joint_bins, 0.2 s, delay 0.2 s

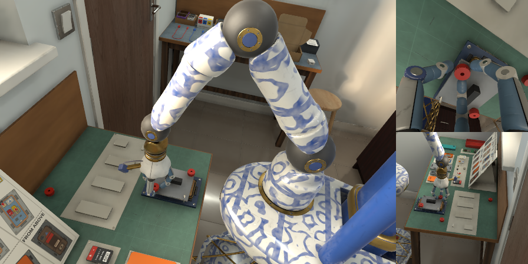R joints -16 34 -4 122 4 24 89, 433 83 49, 0 0 -100, 18 -98 0, 32, tips 0 -24 146, 21 12 147, -21 12 146. Torso joints 543. Base. Camera 213 526 737, 18 -72 -66, -93 -35 13

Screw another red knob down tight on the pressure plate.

148 128 151 128 96 130 76 60 128 128 128 129 129 128 128 128 128 127 128 128 128
